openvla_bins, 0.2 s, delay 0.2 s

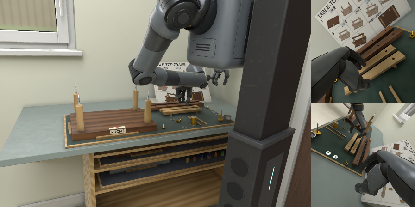R 416 -131 1409, -5 96 29, -96 3 -27, 44, tips 17 16 124, 26 77 125, 6 77 124, -13 40 67. L 163 -7 1236, -4 96 29, 38 28 -88, 39, tips 17 -19 123, 26 -74 124, 6 -75 124, -13 -40 67. Base. Camera 432, 4 -96 -29

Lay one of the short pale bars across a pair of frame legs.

128 128 128 128 128 128 117 128 128 128 128 128 128 128 128 128 128 128 128 127 142 133 128 128 128 105 128 128 128 128 128 128 128 128 128 128 128 128 128 128 128
